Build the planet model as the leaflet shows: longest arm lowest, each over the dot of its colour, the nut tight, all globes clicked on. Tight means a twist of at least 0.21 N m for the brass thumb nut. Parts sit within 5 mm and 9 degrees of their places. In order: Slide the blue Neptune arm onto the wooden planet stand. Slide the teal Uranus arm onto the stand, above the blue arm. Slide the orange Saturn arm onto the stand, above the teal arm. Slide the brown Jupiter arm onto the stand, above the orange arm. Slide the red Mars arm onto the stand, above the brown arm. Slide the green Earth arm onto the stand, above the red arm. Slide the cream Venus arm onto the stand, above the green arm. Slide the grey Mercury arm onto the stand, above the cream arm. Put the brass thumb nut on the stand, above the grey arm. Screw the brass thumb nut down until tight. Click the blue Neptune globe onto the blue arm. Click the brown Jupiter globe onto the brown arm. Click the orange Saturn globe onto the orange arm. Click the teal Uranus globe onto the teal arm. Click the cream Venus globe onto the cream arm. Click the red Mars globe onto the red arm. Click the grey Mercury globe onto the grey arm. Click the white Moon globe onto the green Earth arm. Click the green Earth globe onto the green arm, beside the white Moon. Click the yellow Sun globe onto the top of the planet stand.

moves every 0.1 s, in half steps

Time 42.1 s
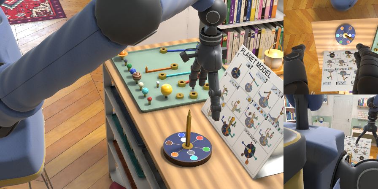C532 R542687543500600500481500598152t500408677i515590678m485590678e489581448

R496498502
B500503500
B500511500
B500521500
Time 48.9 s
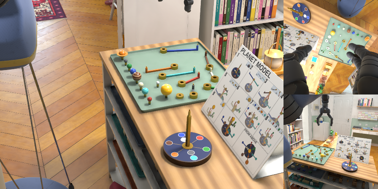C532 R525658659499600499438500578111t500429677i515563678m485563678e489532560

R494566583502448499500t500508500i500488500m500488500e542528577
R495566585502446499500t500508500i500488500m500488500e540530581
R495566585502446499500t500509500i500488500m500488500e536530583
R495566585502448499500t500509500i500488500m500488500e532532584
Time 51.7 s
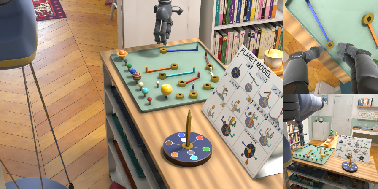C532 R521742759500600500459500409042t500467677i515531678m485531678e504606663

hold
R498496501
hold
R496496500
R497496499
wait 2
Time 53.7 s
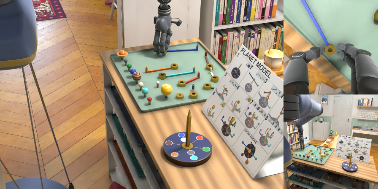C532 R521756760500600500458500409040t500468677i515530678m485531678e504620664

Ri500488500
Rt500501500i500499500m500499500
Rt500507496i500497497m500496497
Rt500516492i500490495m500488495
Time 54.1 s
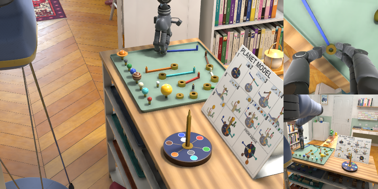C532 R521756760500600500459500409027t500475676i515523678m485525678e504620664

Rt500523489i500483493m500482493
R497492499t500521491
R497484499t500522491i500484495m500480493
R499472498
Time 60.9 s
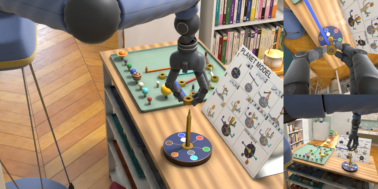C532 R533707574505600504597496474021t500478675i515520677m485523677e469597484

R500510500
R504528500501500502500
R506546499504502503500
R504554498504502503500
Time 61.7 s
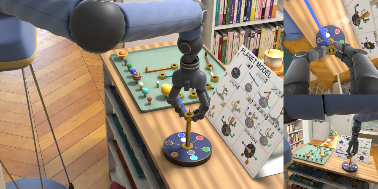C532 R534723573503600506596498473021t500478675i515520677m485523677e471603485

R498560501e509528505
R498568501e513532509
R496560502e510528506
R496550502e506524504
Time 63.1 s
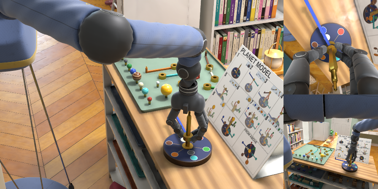C532 R535743573503600506596498473022t500477676i515520677m485524677e475611488

R498496505480500505500t500507498i500497499m500492498
R499496507473500509500t500506498i500498499
R499498507467500510500t500505498m500493498
R499498507469500509500i500499500m500493498
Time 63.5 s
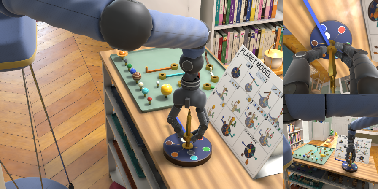C532 R535743574498599488596498474023t500477676i515520677m485524678e488608501

R498498505475500508500t500504498e555506567
R499500503478500506500t500504499e536548542
R498498501484500503500e520560523
R498498501492500502500i500500501m500494498
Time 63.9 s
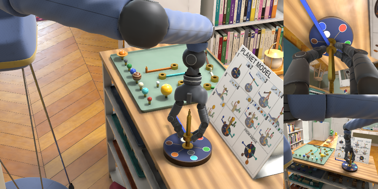C532 R535744574494596473597499474024t500476676i515521677m485524678e496615511

R497502499
R496510500
R496516502502502499500i500499500e497522495
R496516502t500504499i500498499e499518494
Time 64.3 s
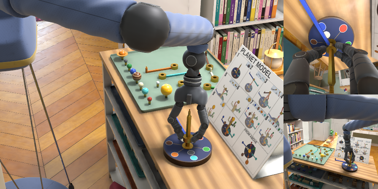C532 R535746574494596473596499474025t500476676i515522678m485524678e496617511

R496514502e503508501
R496512502e507502505
R496510502e506502504
R498510501
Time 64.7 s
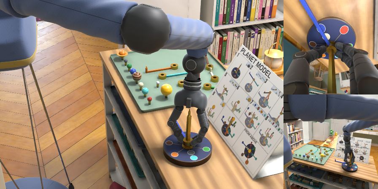C532 R535749574494596473596499473025t500476676i515522677m485524678e497617512

R498508501
R496506502
R496504502
hold
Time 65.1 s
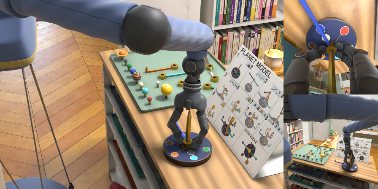C532 R535750574494596473596498473025t500476676i515522677m485524678e497618512

hold
Rt500503499i500499500m500496499
Rt500501500m500499500
Rt500499500i500501500m500501500
Rt500498500i500503500m500502500
Rt500498500m500502500
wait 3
R498486501t500494500i500508502m500505500
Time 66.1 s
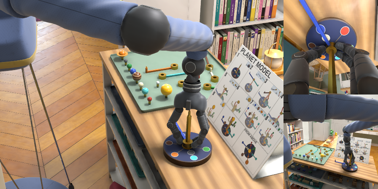C532 R535751574494596473596498473029t500473677i515523676m485527678e497618512

R498468501498498501500i500511502
R498444501500496500500e496456497
R497426504500492500500t500498500i500503500e498424501
R496414502502482499500t500499500e490412498
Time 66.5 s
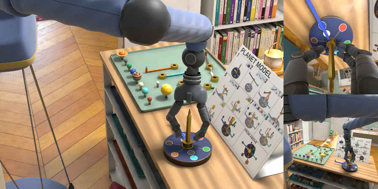C532 R535741574495596473597498477042t500468677i515533678m485531678e496609512

R497412504503472501500i500499500e482432486
R496410500503464501500e472452474
R498398501504454500500e463452465
R494412519505446502500e471444481
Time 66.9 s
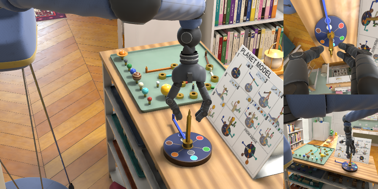C532 R535721574503597476600498503042t500467677i515532678m485531678e490595506

R490440556504444503500e498442514
R486474589504444503500e522460540
R486500603504444505500e532486547
R484516604504444505500e535506545
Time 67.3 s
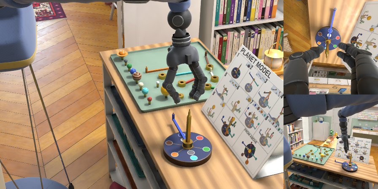C532 R532714590510598482589499545042t500467677i515532678m485531678e493586513

R484522604506444504500e536514547
R483524602506444504500e535518545
R483524602505444506500e537516553
R485526601505444506500
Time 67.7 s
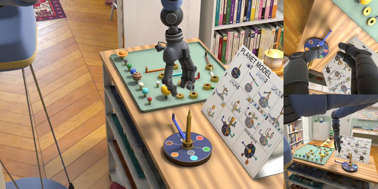C532 R529720612513599490563500578042t500467677i515532678m485531678e502587526

R486526603504442505500e534538548
R485528601504444505500e534538550
R486526603503444505500e535528563
R486524603503444505500e533524568
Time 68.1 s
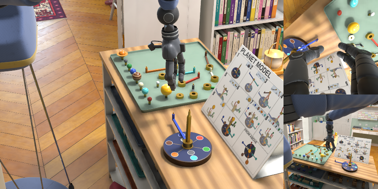C532 R526726634511599497525500597042t500467677i515532678m485531678e510593541

R485526605503444505500e532518574
R486526603501444506500e531518581
R486526603501444506500e528520584
R485526601501444506500e524518591
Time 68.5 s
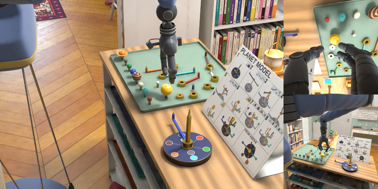C532 R523732657507600501482500598042t500467677i515532678m485531678e517596561

R485526601498444505500
R484524604498444505500
R485526605498446505500e514516607
R485524601499452503500
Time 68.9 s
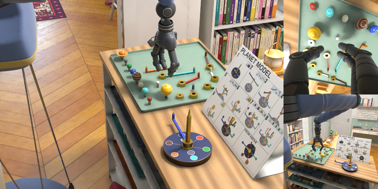C532 R520739679501600501443500582042t500467677i515532678m485531678e521599585

R485522596498462501500
R488520584498476501500
R490516563500488500500
R494508538e499510538
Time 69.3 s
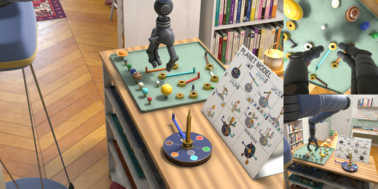C532 R517744697500600499428500569042t500467677i515532678m485531678e521603603

R497500517
R495498504
hold
hold
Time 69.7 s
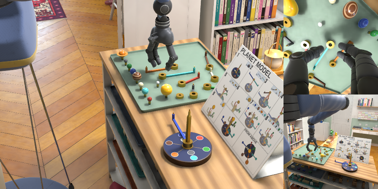C532 R517744699500600500428500569042t500467677i515532678m485531678e521603605

R499514503
R498530501
R498544501
R498546501
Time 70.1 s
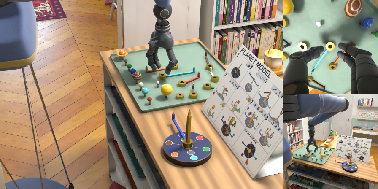C532 R517750699500600500428500569042t500467677i515532678m485531678e522607606

R498536501
R497522499
R498508501
hold
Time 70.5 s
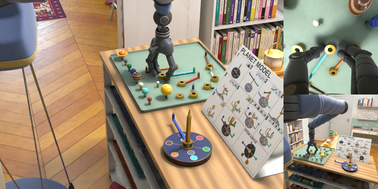C532 R517756699500600500428500569042t500467677i515532678m485531678e522612607

R498500501
hold
Rt500504500i500497500m500497500
Rt500512500i500489500m500489500
Rt500512500
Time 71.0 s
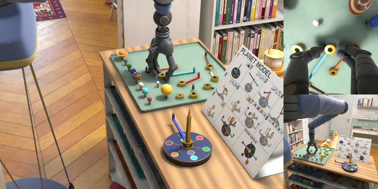C532 R517756699500600500428500569035t500471677i515529678m485528678e522612607

Rt500507500i500489500m500489500
Rt500503498i500500499m500499499
Rt500513494i500494497m500492496
Rt500523489i500487494m500485493
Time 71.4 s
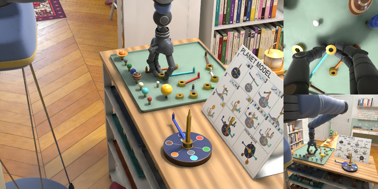C532 R517756699500600500428500569025t500476676i515523677m485523677e522612607

Rt500524489i500484494m500483493
Rt500524490i500483494m500480493
R498492501
R498484501
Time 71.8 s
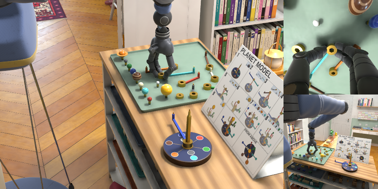C532 R517756699500600500428500569021t500479675i515522676m485523677e522612607

R498474501e499482498
R498466501e498476501
R496466502
R496474502
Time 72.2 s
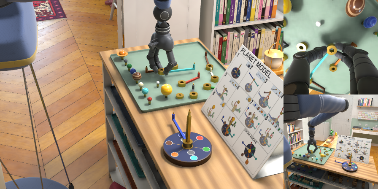C532 R517750699500600500428500569021t500479675i515522676m485524677e522607606

R498486501
hold
R499496503
hold
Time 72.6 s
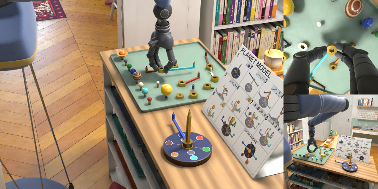C532 R517749699500600500428500569021t500479675i515522676m485524677e522606606

R496494502
R498478501500502500500
R499458498
R500432491500508500500
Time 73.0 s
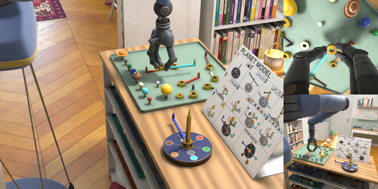C532 R517744699500600500428500570021t500479675i515522676m485524677e521604604

R498414479500516500500e495446462
R503410456500524500500e493444441
R505418437500532500500e494456419
R508434420500536500500e492468406
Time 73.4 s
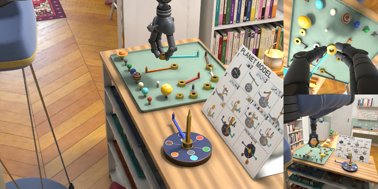C532 R518727689501600501441500581021t500479675i515522676m485524677e520592592

R510450411500538500500e489476401
R511466403500538500500t500522491m500479492e487488395
R512474401500538500500e483496397
R510482397500538500500e479498397
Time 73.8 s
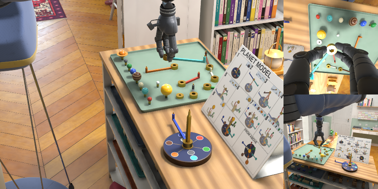C532 R521719669501600502466499594021t500479675i515521676m485524677e517588569

R510486397500538500500e475500399
R508486398499538498500e471502396
R511486399499538498500e468504398
R511486399499536498500e463504402
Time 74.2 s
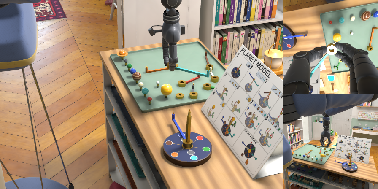C532 R524716646503600502495498600021t500479675i515521676m485523677e511588546

R511486399499536498500e459504402
R509488400499538498500e456506406
R511486399500538500500e452508406
R511486399500536500500e449506414
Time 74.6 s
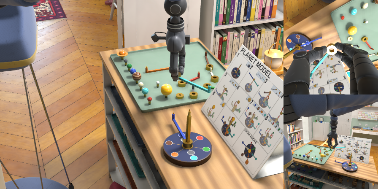C532 R527714624504600502523498597021t500479675i515521676m485523677e501589525

R511486399497536499500e448506416
R509486400497538499500e446508422
R511486399499538498500e442510422
R511486399499536498500e441514424
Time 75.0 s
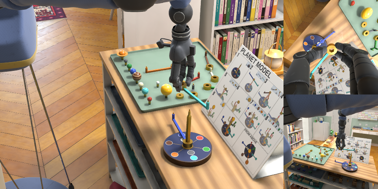C532 R530712601504600501549497587021t500479675i515521676m485523677e489590507

R511486399497536499500e441512429
R511486403497530499500e442512437
R509486409497522499500e445514442
R506490426497514499500e456512455
